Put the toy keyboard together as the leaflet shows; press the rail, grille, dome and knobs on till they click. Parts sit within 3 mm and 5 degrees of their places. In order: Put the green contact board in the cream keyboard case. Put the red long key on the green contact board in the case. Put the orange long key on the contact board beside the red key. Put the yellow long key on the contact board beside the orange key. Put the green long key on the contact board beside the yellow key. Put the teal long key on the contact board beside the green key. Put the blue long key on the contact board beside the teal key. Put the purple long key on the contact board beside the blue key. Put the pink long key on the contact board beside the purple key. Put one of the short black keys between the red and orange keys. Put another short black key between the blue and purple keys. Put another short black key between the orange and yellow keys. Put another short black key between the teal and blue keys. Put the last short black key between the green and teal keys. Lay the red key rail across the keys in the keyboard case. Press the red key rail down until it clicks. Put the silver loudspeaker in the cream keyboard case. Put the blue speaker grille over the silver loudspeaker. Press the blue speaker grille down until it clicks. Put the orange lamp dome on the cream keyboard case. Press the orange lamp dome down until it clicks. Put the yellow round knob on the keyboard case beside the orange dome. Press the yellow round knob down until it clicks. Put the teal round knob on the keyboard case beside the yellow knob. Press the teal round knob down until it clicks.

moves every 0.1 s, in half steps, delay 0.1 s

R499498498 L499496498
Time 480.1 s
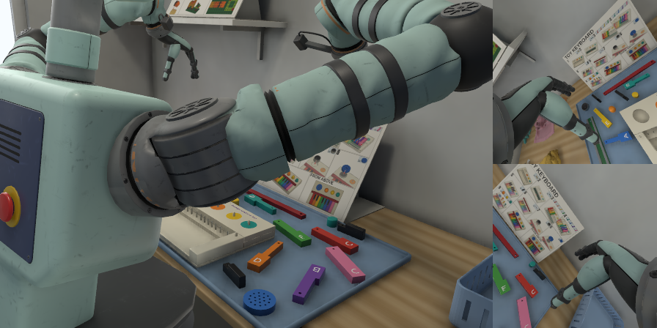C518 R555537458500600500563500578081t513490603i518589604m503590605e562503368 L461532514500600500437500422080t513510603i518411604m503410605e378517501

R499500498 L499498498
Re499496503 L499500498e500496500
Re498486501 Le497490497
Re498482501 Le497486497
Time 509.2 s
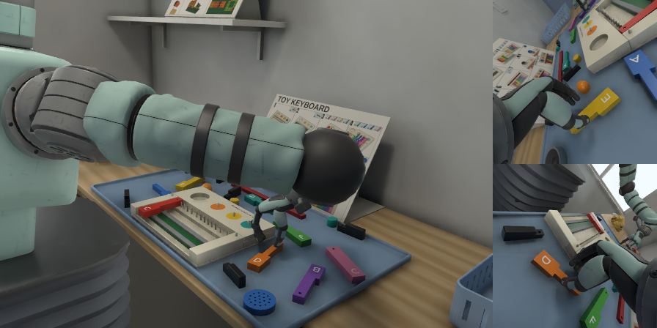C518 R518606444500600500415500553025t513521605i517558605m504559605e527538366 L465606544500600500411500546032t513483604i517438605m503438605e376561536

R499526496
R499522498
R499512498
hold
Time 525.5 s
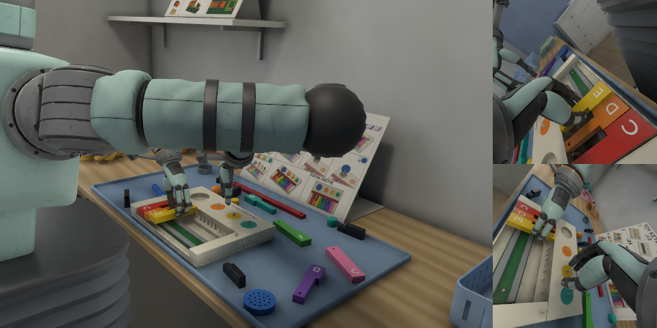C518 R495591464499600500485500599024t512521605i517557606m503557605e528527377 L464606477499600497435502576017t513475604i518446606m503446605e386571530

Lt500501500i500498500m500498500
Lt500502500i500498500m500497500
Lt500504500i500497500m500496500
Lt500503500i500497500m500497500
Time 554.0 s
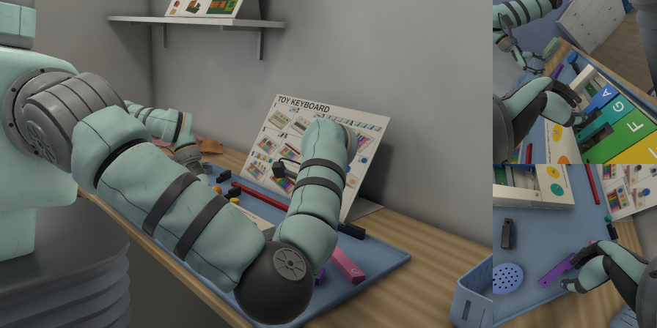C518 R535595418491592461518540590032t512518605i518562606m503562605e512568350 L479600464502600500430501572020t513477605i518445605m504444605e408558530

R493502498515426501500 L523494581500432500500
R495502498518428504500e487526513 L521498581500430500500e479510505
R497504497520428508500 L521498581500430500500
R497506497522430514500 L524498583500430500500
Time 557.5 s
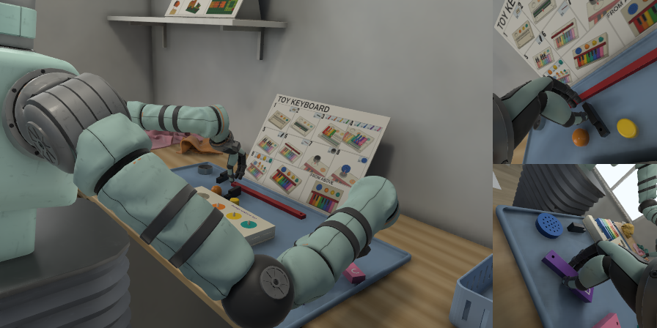C518 R535612418500600500410500543019t512523605i518554606m504555605e508577359 L498602526500600500447500415020t513477605i518445605m504444605e412559527

Rt502513497i500491498m500499499
Rt502519494i499488496m500498498
R497492499t502519494i499488496m500496498
R497474499
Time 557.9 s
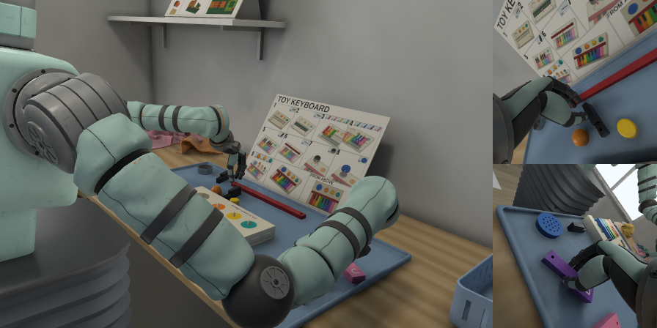C518 R535612418500600500410500543018t512523604i518552606m504554605e508577359 L498602526500600500447500415020t513477605i518445605m504444605e412559527

R496452501501496497500t502517495i500487495
R486432509497484492500
R474424517495468485500e540436501
R462446524495450479500e539438510
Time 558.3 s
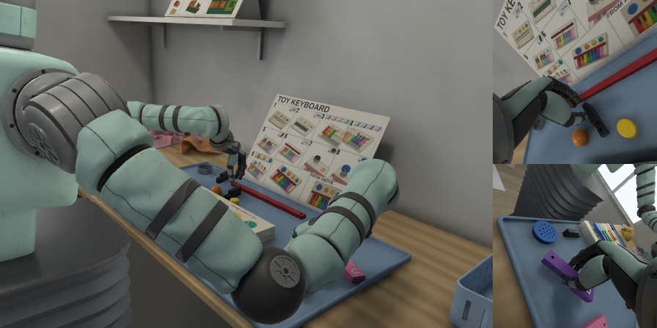C518 R534603419503600499408503538017t512524604i518552606m504554605e512572357 L498602526500600500447500415020t513477605i518445605m504444605e412559527

R451472529495436474500e533450523
R446486533499430471500e527460531
R446488533501428472500e521470531
R447490531505428477500e516478535
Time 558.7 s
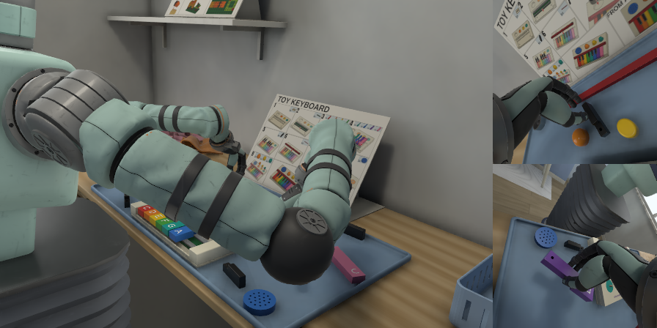C518 R527596424520598500402520501017t512524604i519552606m504554605e519560360 L497602526500600500447500415020t513477605i518445605m504444605e412559527

R447490531509426482500e513482533 L497496499
R447490531508424487500e510488537
R449494530508424491500e508490542
R452496533505426496500e509488545
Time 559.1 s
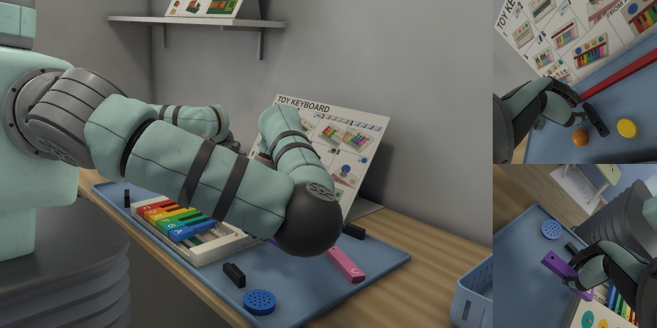C518 R515594432531593522425538445017t512524604i519552606m504554605e523556368 L498602526500600500447500415020t513477605i518445605m504444605e412559527

R450496534500424500500e510482554
R452498533493424504500e509474563
R453500535489424504500e507464571
R453502535484426503500e504454585
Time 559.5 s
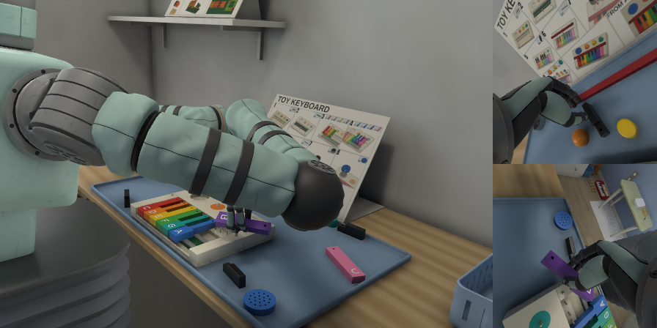C518 R504594440514593535468538413017t512524604i519552606m504554605e525551379 L498602526500600500447500415020t513477605i518445605m504444605e412559527

R452502538477428501500e495448597
R452502538474430498500t504518495i498488496m500495498e484444609
R452504538471430495500e470442616
R453508535471432489500e456448614
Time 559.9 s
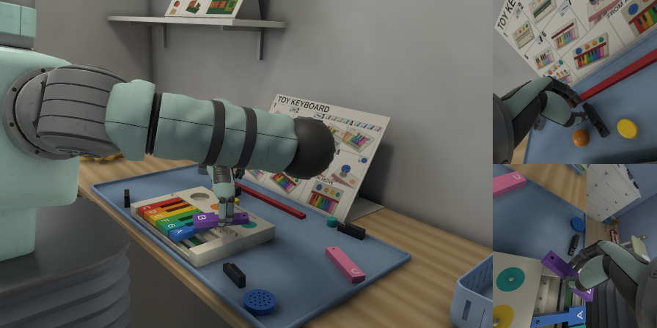C518 R493596448496597522520522405017t512524604i518552606m504554605e524540400 L498602526500600500447500415020t513477605i518445605m504444605e412559527

R456510532475438488500e448460602
R469522521484456491500e456486570
R482528510492476494500e474510536
R492516501497490497500e488516515
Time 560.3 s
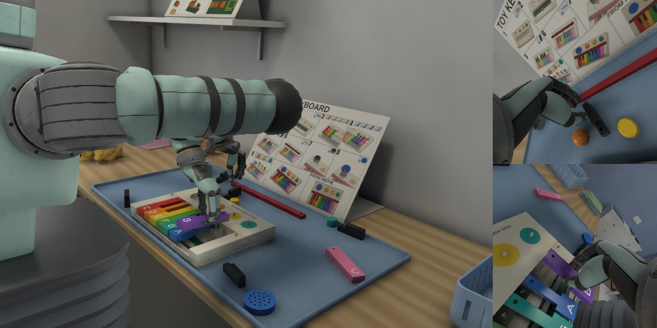C518 R484600455499600501561501421016t513524605i517553606m504553605e514531422 L497602526500600500447500415020t513477605i518445605m504444605e412559527

hold
R499498498
Rt501517495m500496499
hold
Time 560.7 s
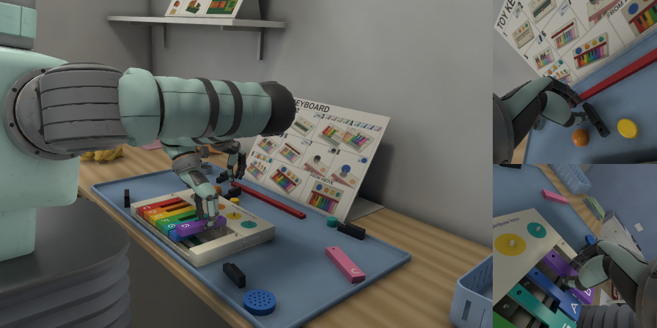C518 R484602455500600499565499424016t513524605i517553606m504553605e512533424 L498602526500600500447500415020t513477605i518445605m504444605e412559527

R501498496502498499500
R502500493503496497500
R500500494505496496500
R501500496503496497500
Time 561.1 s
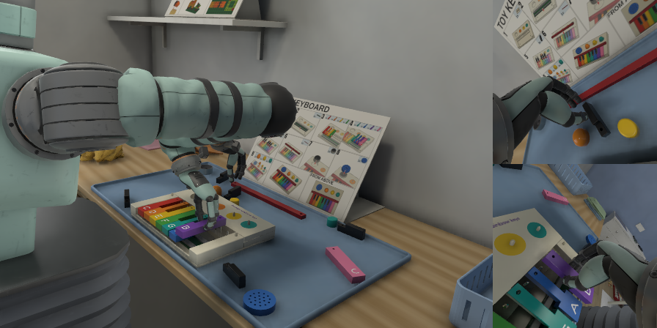C518 R484603455501600500566500425016t512524605i517553606m503554605e513533423 L497602526500600500447500415020t513477605i518445605m504444605e412559527

R501504496501498497500
R499506496
R499508498
R499508498
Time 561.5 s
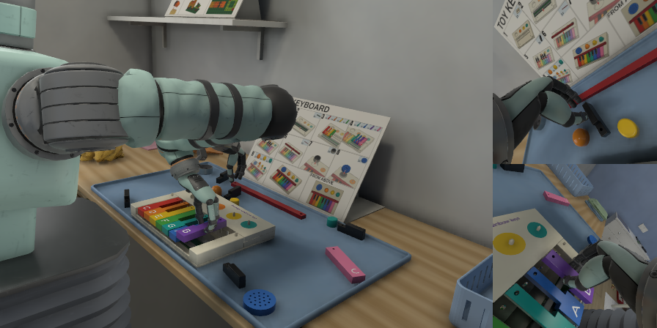C518 R484604454503600502567500426017t512524605i517553606m503554605e513534423 L497602526500600500447500415020t513477605i518445605m504444605e412559527

hold
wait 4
R499498498
hold
Rt501517494
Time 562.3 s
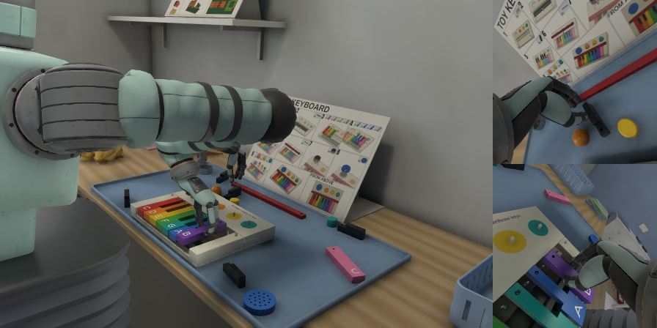C518 R484605454503600502567500426017t512524605i517553606m503554605e513535423 L497602526500600500447500415020t513477605i518445605m504444605e412559527

hold
hold
R499500498500502500500
R497502499498504501500
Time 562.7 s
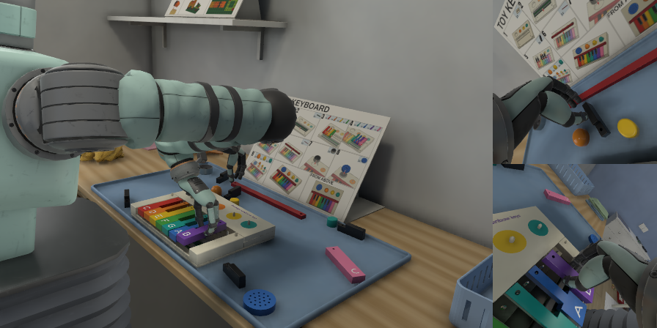C518 R484605454503600502567500426016t512524604i517553606m503554605e513535423 L497602526500600500447500415020t513477605i518445605m504444605e412559527

R498502501498506501500
R498502501498506501500t501513497i500490497m500496499
Rt500504499i500497499m500499499
R499498498t500499500i500501500m500501500
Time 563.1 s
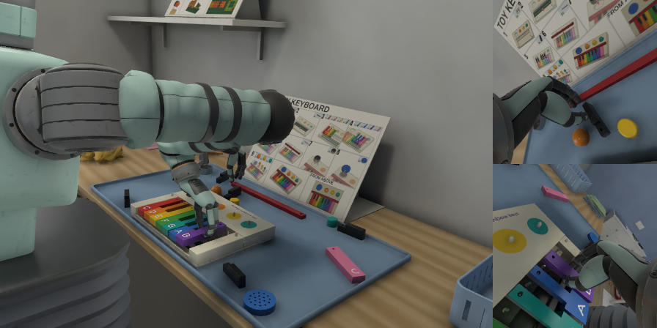C518 R484607455502600500564499423017t512524604i517553606m503554605e512536424 L497602526500600500447500415020t513477605i518445605m504444605e412559527

R499498498t500499500
Rt500498500i500502500m500502500
Rt500498500i500502500m500503500
Rt501496500i500506500m500504500
